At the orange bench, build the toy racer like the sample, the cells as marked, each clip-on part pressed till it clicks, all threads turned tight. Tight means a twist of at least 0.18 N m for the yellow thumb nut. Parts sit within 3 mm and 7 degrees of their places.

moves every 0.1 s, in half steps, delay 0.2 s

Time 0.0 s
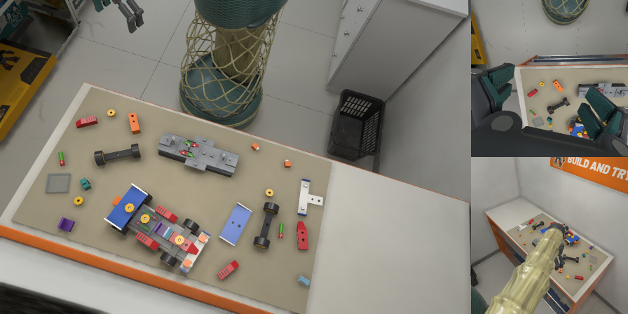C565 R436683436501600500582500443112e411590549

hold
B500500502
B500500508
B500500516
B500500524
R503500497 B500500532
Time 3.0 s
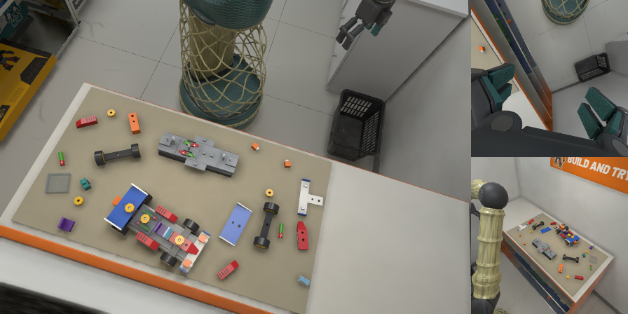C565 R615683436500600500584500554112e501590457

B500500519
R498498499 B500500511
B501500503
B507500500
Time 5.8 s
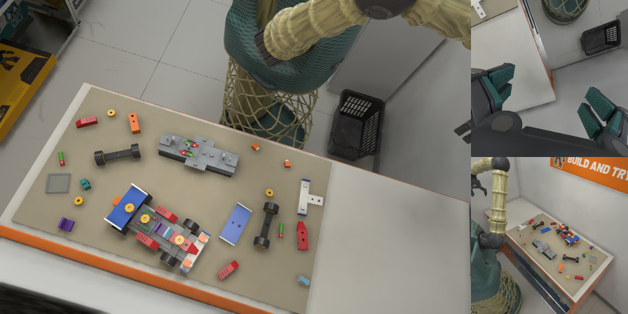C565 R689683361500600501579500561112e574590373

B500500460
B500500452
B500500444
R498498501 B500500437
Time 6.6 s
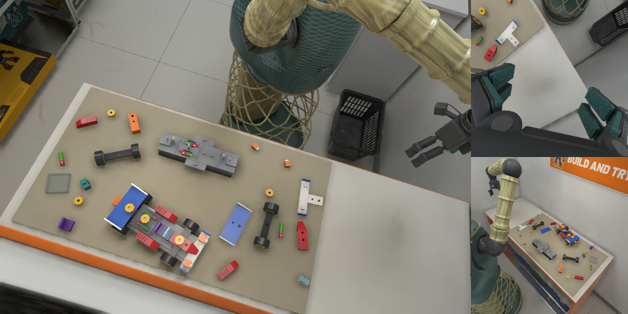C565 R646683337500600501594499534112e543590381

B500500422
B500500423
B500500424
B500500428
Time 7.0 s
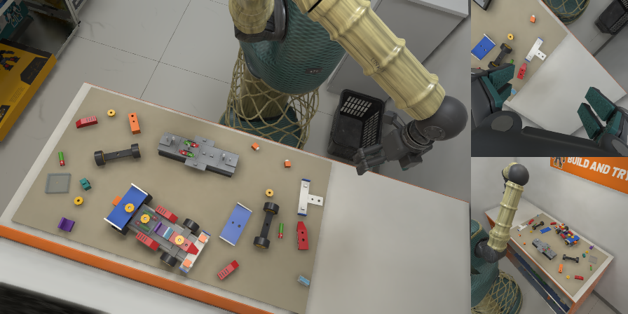C565 R608683328501600500599499511112e519590395

B500500432
B500500439
B500500446
B500500454
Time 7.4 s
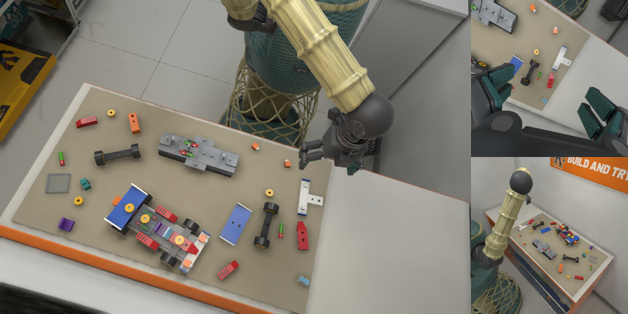C565 R573683328501600500599499489112e500590413

B500500463
B500500472
R504500499 B500500481
B500500492
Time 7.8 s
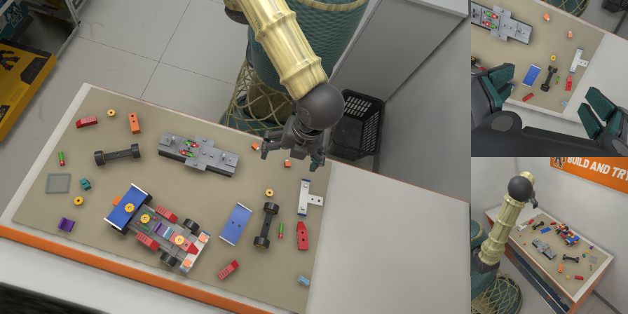C565 R552683331501600500597499476112e490590427

R504500499
hold
hold
hold
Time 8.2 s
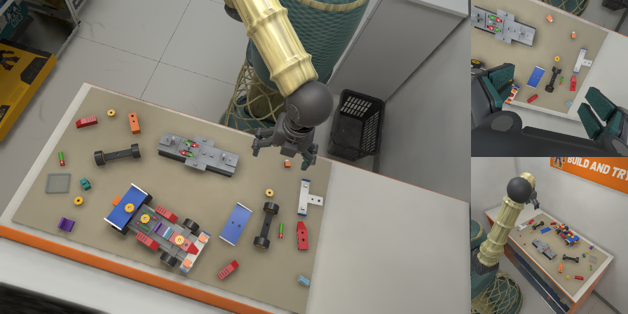C565 R548683332501600500596499474112e488590431

R505512495500500500460
R510530485500498500460
R517554472500496500460
R522572465500496500460
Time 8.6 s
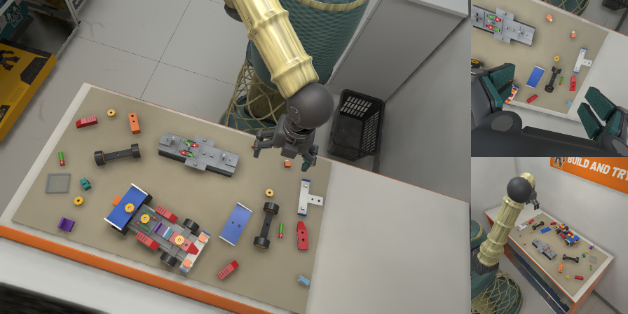C565 R549684332501600500596499474111e489590430

R524584460500496500483e522532436
R526586460500496500500e521536432
R528586459498496501500e525538433
R528586457498496501500
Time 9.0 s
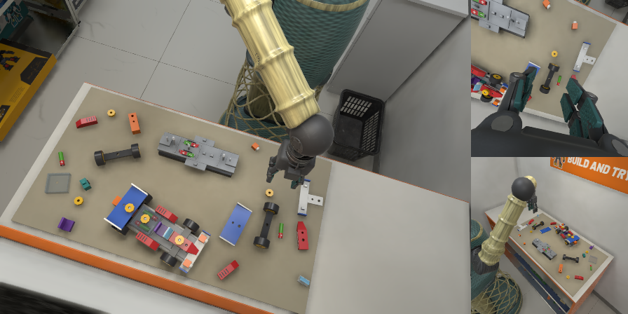C565 R554701323501600501597500477055e493595418

R528588457498496501500
R526586458498496501500
R528586459499494498500e526550437
R528586459499494498500e524554437
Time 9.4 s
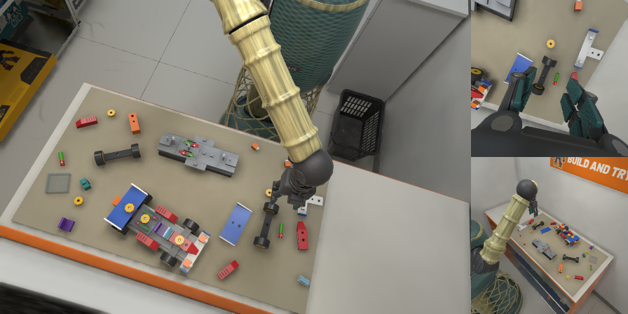C565 R559718315500600501598500480055e500604403

R524586458498496501500e527554441
R523578463498496501500e527552447
R519558472e521540461
R512536482e515526477
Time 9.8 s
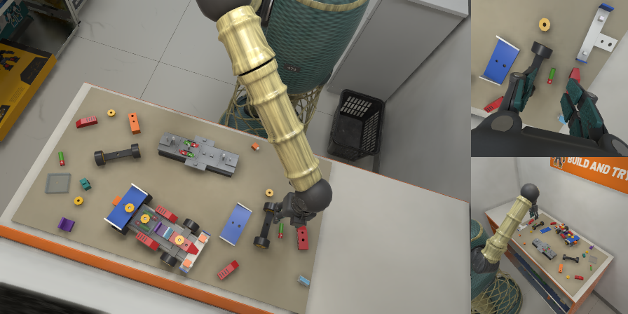C565 R566739305500600501599500484055e506616389

R504516493
hold
hold
hold
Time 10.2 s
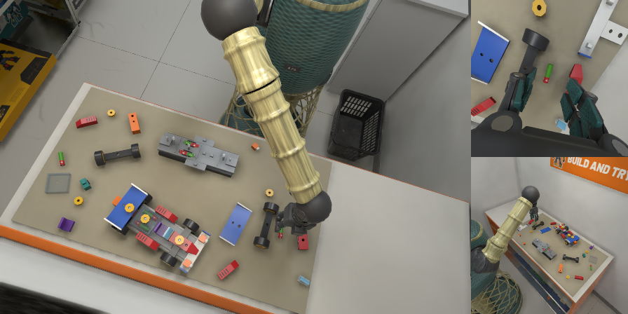C565 R568746302500600500599500485055e510623383

R500514500500500500477
R498532499
R498550499
R496562499
R496560501498500501500e506528478
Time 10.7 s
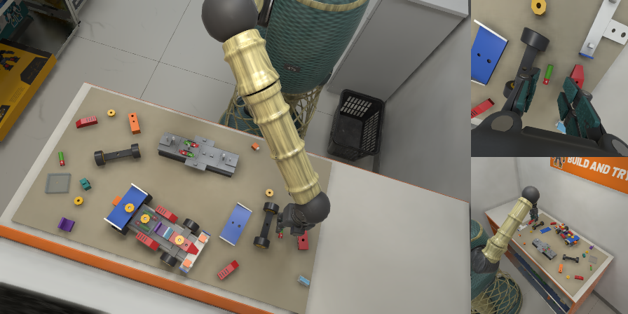C565 R568750302500600500599500485033e510624382

R500548500e505524482
R500534500e507518488
R501522502e504512493
R500508500
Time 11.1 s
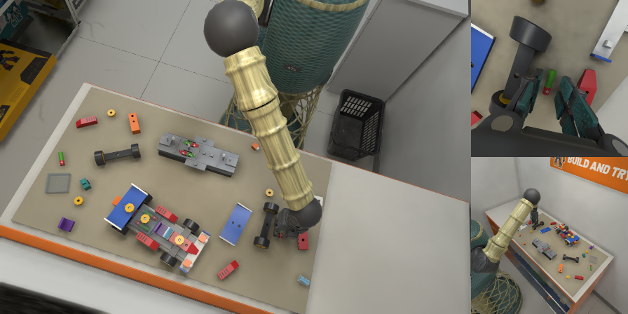C565 R567761301500600500599500485032e512630378

hold
R500500500500500500468
hold
hold
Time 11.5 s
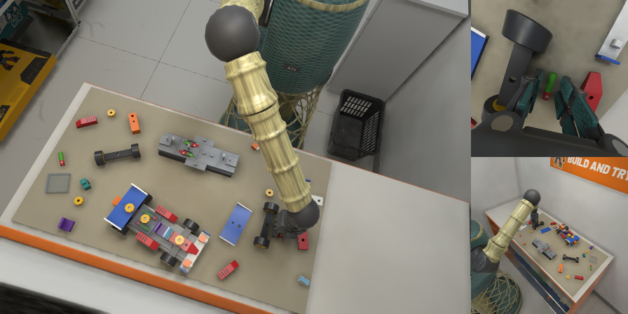C565 R567765301500600500599500484032e512631377

hold
hold
hold
R502482501500502500500
R501464502500506500500
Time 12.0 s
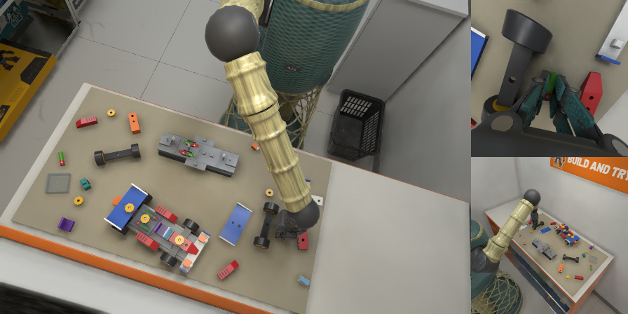C565 R567765301500600500599500484013e512631377

R497446503500514500500
R490436509500524500500e497458528
R481436515501528502500e491454536
R473444524502530499500e488454539
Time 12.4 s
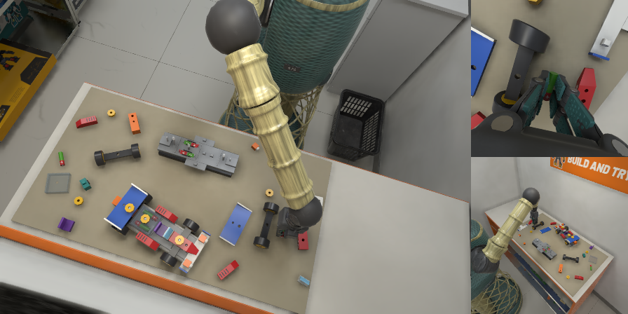C565 R567758302500600499598500479013e512627380

R463458531502530499500e486456539
R452470538500530500500e482458540
R444484544500532500500e478460541
R436492553502536499500e479460543
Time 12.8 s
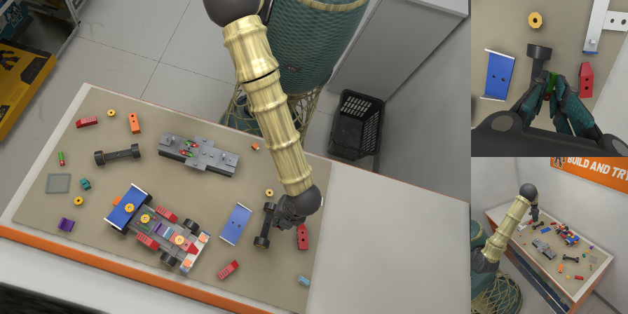C565 R561746307500600500590500457013e510616388

R427496559502540501500e480460547
R422498563501542502500e479460551
R420498563500542500500
R418500566502544499500
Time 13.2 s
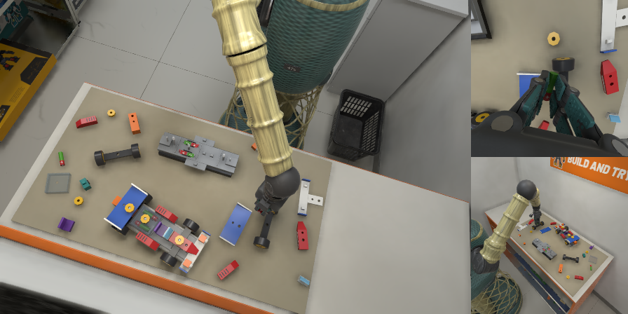C565 R547744318500600500575500434013e505607398

R420500565502546501500
R422500565502544501500e488468547
R422498565501544502500e482470548
R420498565501544502500e486472547
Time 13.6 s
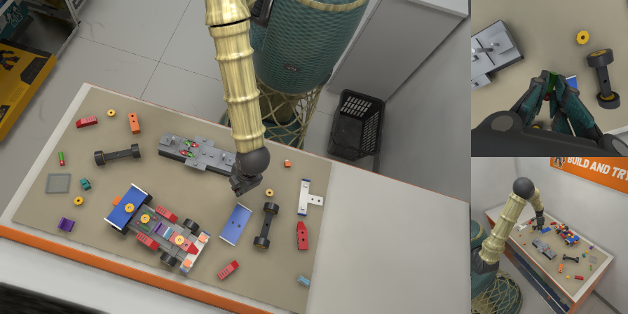C565 R531744330500600500553500415013e501599410

R418500566502544499500
R420500565502544499500
R422500563501542502500
R424500562501542502500
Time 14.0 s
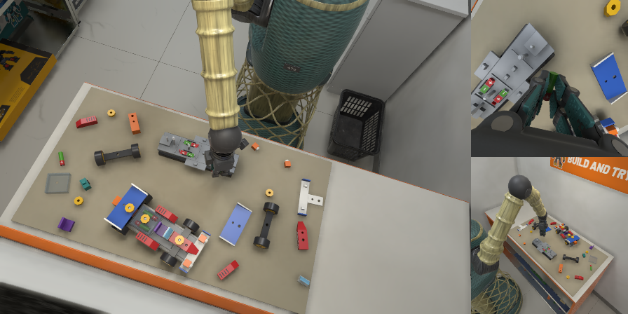C565 R511744347501600500517500401013e496593421

R427502559502542501500e490486534
R435508551502536501500e490492523
R452512538501526502500e493496512
R473510522501514502500
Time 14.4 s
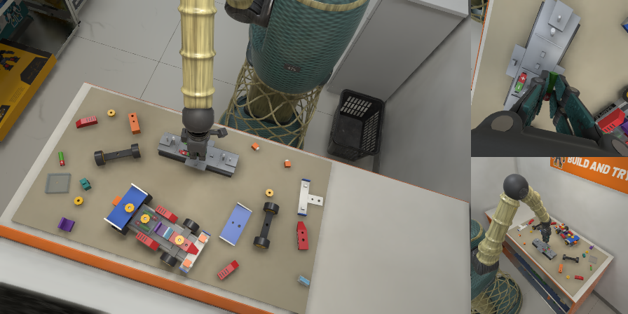C565 R494744360501600500484500401013e494589430

R489506511501506502500
hold
hold
hold
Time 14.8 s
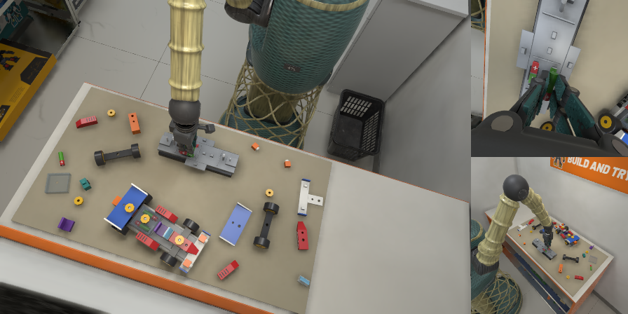C565 R486746366500600500471501404013e492588432

R499500498
R497504495
R497508495
R499510496
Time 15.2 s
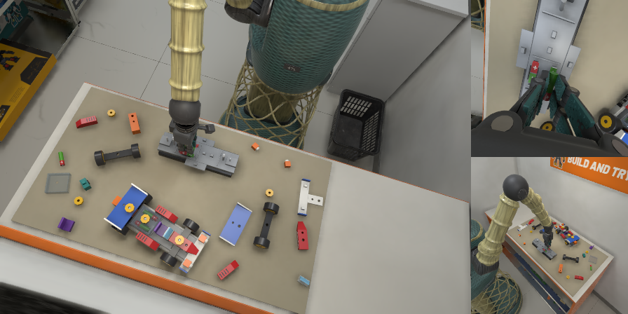C565 R486746366500600500471500404013e492588431

R499508498
R500508500
R501510502
R501512502
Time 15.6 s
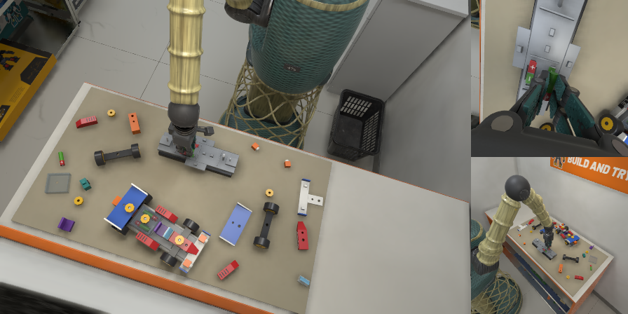C565 R485748365500600501471501404013e492589429

R502512499
R502510499
R500510500
R500510500
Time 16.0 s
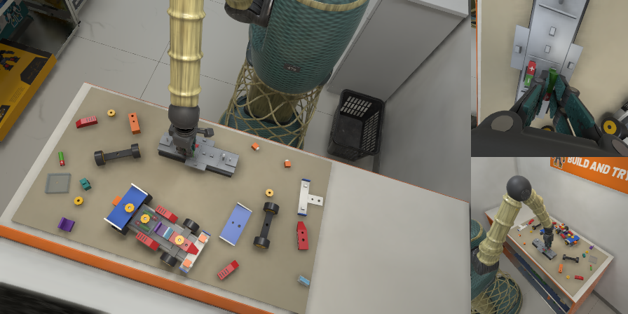C565 R485751365500600501471501404013e492591427

R500510500
R502510499
R502510501
R501510502
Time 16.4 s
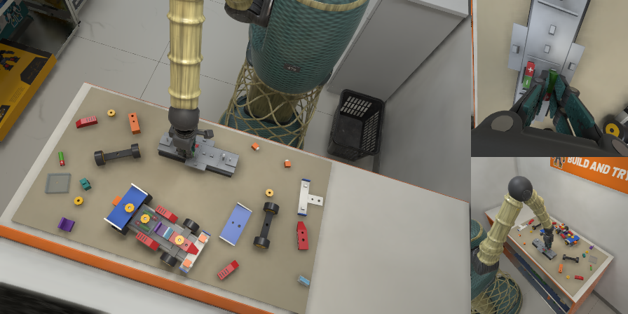C565 R485754365500600500471500404013e492592425

R500508500
hold
hold
R502500499498500501510
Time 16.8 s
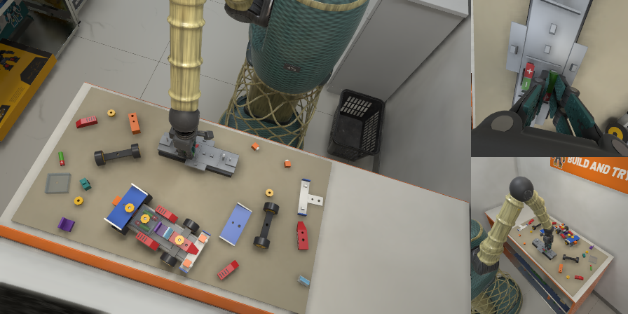C565 R485755365500600501471501404013e492593423

R502500499498500501507
R500500500500500500500
hold
R500496500
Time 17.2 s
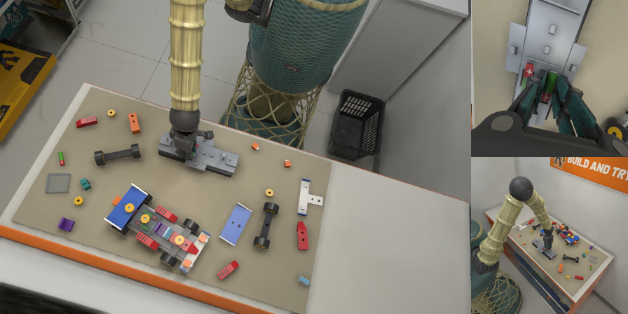C565 R486756365500600500471500404020e492593423

R500484500
R501472502
R501478502
hold
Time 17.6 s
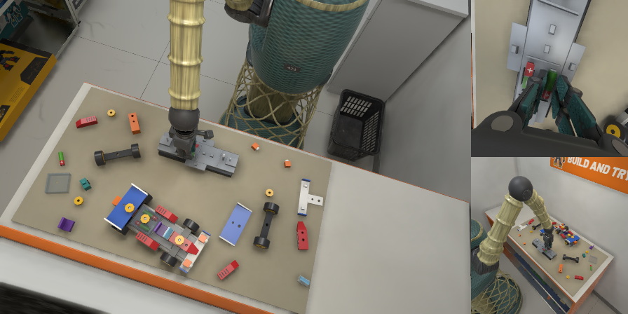C565 R485754365500600500471500404020e492592424

hold
R501500498500500500480
hold
hold
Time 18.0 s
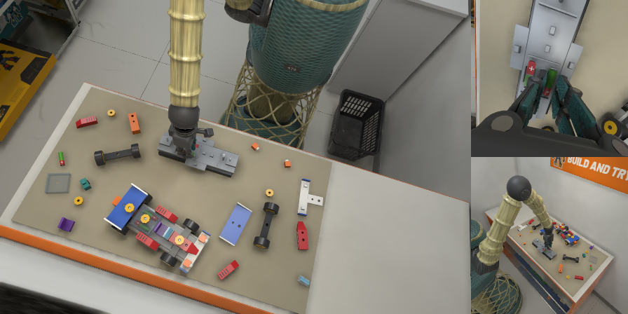C565 R485752365500600500471500404020e492591427

hold
R500502500
R501506502
R501510502
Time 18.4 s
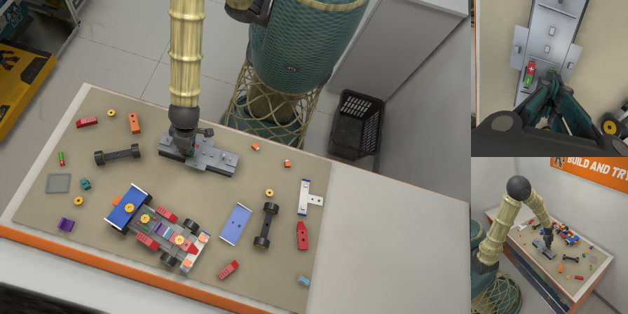C565 R485751365500600500471500404000e492591427

R502512499
R502510499
R504510499
R506514498e497508488
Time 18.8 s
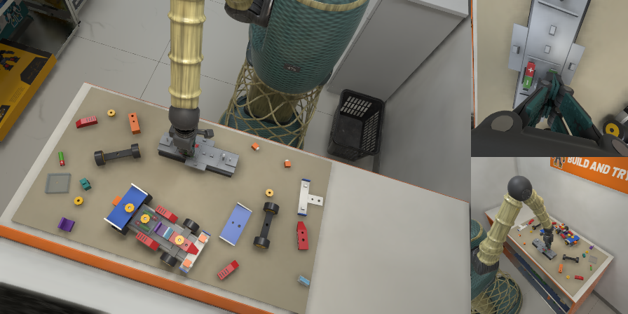C565 R485753365500600500471500404000e492592425

Re495508491
hold
hold
R502492499
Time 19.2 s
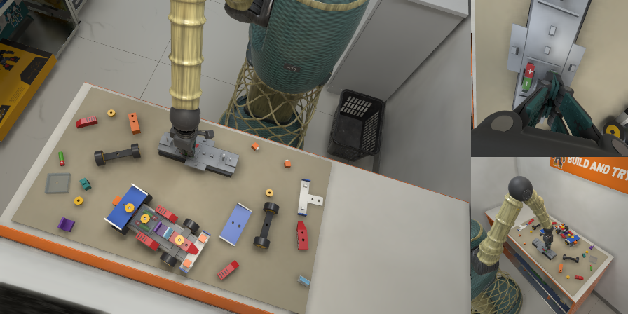C565 R486754365500600500471500404000e492592424

R502474499
R500446500500504500500
R494428502500510500500e507468556
R479434499500514500500e500474552
R464450497502514499500e492486539
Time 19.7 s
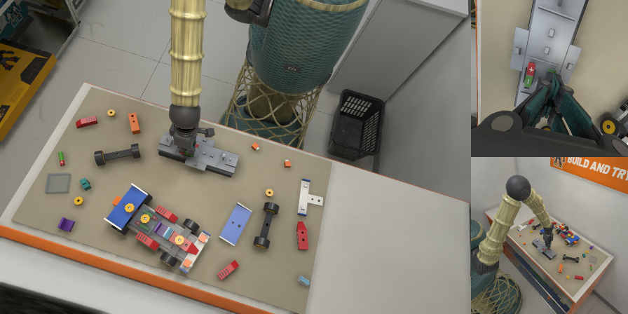C565 R486748365500600500470500405000e493589429

R445470496502516499500e484496525
R428484495500518500540e475504513
R415494494501520502540e468510503
R403500495501524502540
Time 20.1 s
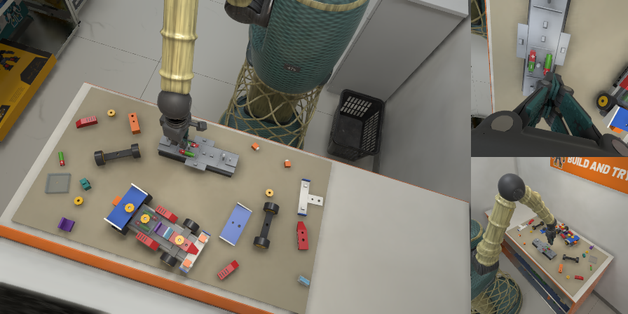C565 R480737365500600500461500408000e491585438

R397500495500524500540
R399500494500524500518
R399500494501524502500e462520492
R399500494501524502500e461522492
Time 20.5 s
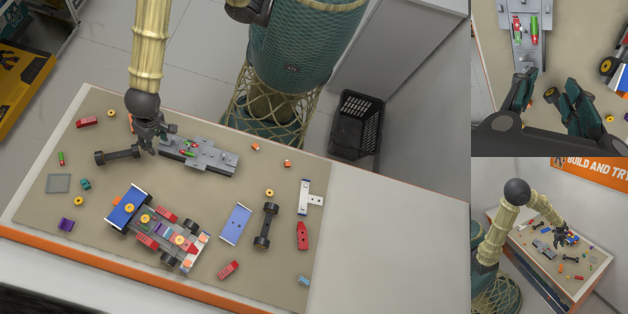C565 R457736363501600500444501417052e483589439

R397500495499526502500e462524492
R399502494499524502500e464526489
R401500494501524502500e463528487
R399502494501524502500e460530484
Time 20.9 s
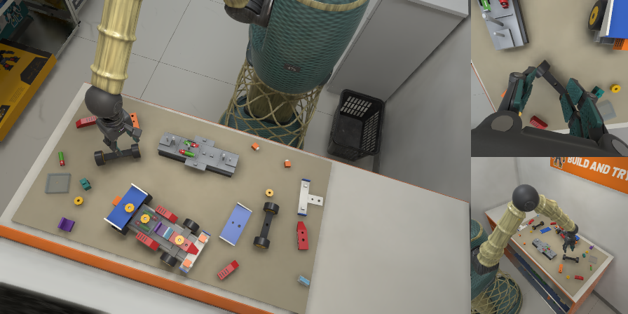C565 R437736362501600500431501427055e473594438

R399508494501524502500e460534482
R401514494501524502500e459538480
R401520494499524502500
R403526495499524502500
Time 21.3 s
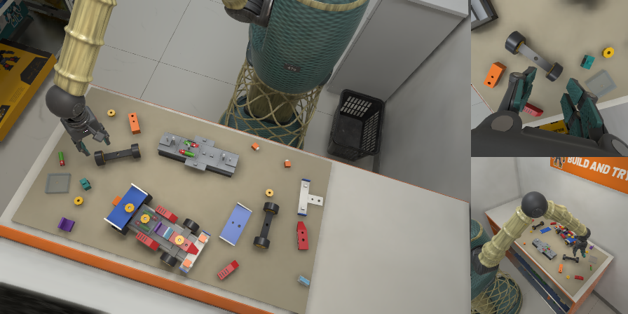C565 R412737361501600501418501443055e464601435

R408532496501524502500
R418532495501522502500e457552479
R441526495499516502500e465540487
R462518498498508501500e481526491
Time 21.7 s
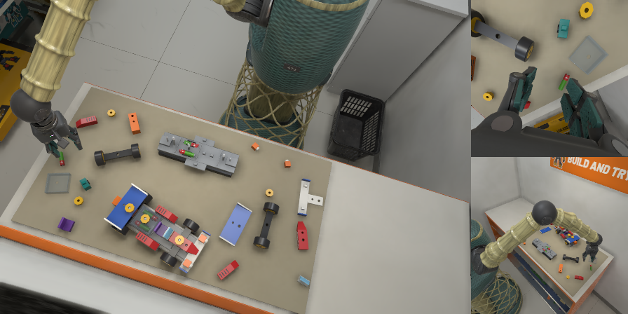C565 R390743360501600501409501459055e454611429

R485506500e492512494
R500500500501502502500e499502498
Re502498499
hold
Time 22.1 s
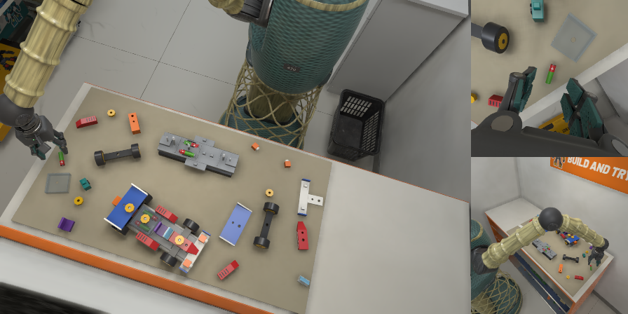C565 R380747359501600500406501467055e449618427

hold
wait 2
R502498501
R502498501
hold
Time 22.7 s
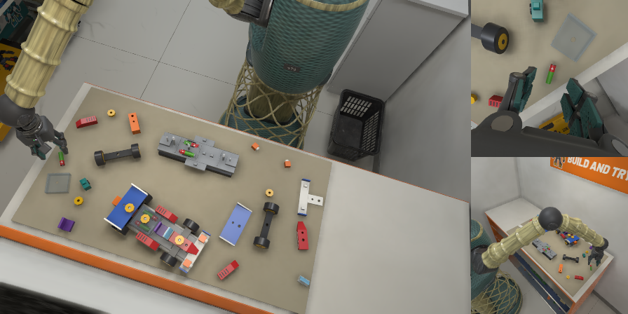C565 R380747359500600501405500467055e449618427

hold
R500512500500498500477
R499530498
R497548497498500501500
R497558497498500501500
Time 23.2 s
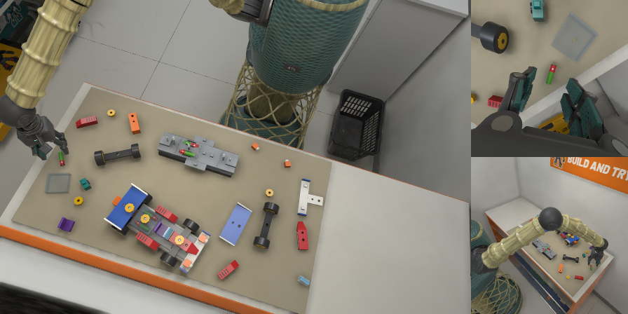C565 R381748359500600500406500467055e449618427

R500556500
R502544499498498501500
R502530499
R502518501
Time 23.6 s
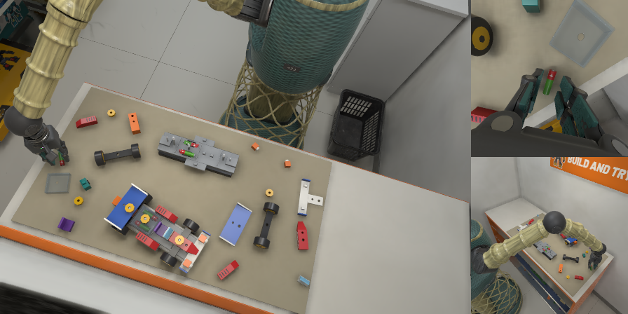C565 R380760359500600500406500467032e446625423

R502508501
hold
hold
R500498500500500500468
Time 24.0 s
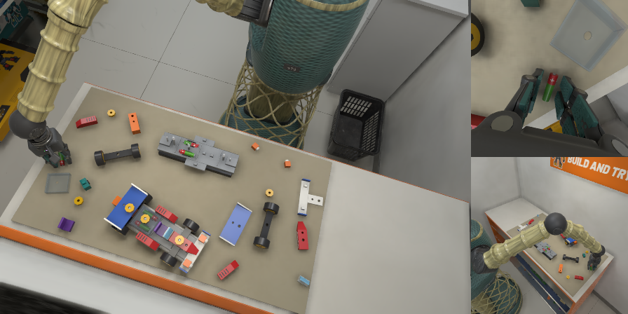C565 R380765359500600499406500466032e444627422

hold
hold
R502500501
hold
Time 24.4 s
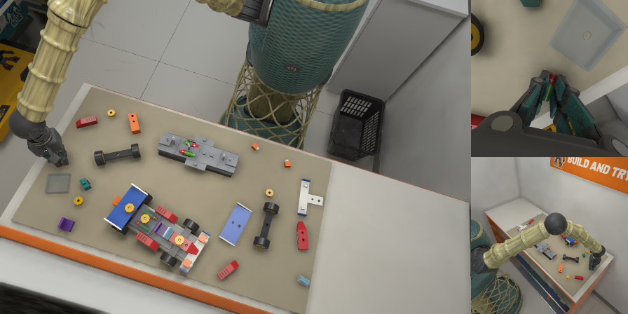C565 R380765359500600499406500466013e444627422

hold
hold
R502482499
R502464499500498500500e506480515
R506438500500490500500e511468524
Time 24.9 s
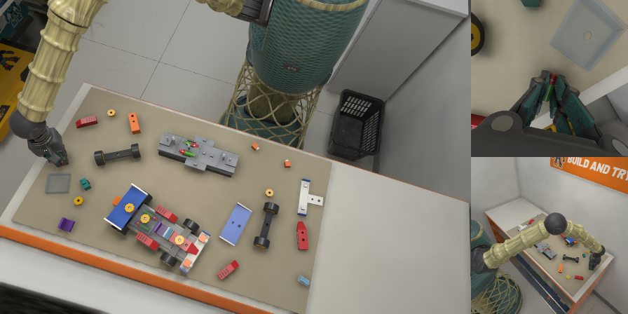C565 R380765359500600499406500466013e444627422

R513420503500484500500e519456530
R522420504502484501500e523452531
R532428504502484501500e527454530
R542440503500484500500e530456527
